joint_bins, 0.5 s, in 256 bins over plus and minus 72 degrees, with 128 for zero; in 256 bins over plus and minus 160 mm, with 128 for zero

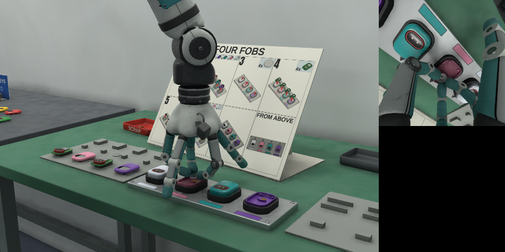R joints 52 50 102 0 28 -118, 378 -414 831, 0 0 -100, 41 91 0, 14, tips 0 -16 133, 101 -33 138, 8 12 133, -8 12 132, -107 -35 135. Torso joints 755. Base. Camera -388 -700 1138, 90 35 -24, 36 -93 -1

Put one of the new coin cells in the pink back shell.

128 129 128 128 127 128 18 128 128 128 128 128 128 128 128 128 128 128 128 128 128 128 128 128 128 128
